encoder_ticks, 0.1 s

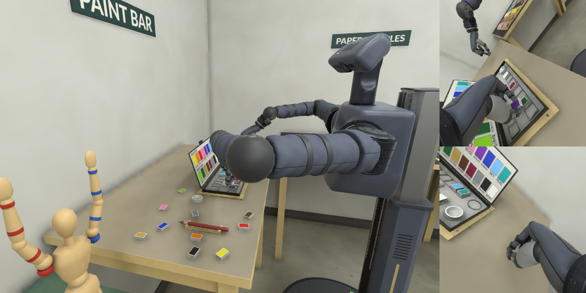R joints 104 80 -105 122 69 -52 35, 495 -313 66, 5 1 -100, 97 25 5, 0, tips 14 38 123, 19 49 125, 6 44 68, -10 41 61, -21 40 55. L joints 97 45 -102 109 113 -45 -47, 473 66 48, 16 -7 -99, 13 99 -5, 7, tips 15 -29 125, 16 -59 126, 6 -44 68, -9 -41 60, -21 -41 54. Torso joints 617. Camera 226 866 433, 33 -90 -28, -94 -34 -1
3229,2963,848,3442,2835,1451,2448,0,14,38,123,19,49,125,6,44,68,-10,41,61,-21,40,55,3153,2563,882,3291,3336,1538,1510,7,15,-29,125,16,-59,126,6,-44,68,-9,-41,60,-21,-41,54,617

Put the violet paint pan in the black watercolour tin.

3230,2963,849,3442,2837,1450,2447,0,14,41,122,18,50,125,6,44,68,-10,41,61,-21,40,55,3162,2464,863,3209,3290,1588,1618,0,16,-36,123,17,-53,124,6,-44,67,-10,-41,60,-21,-40,55,617
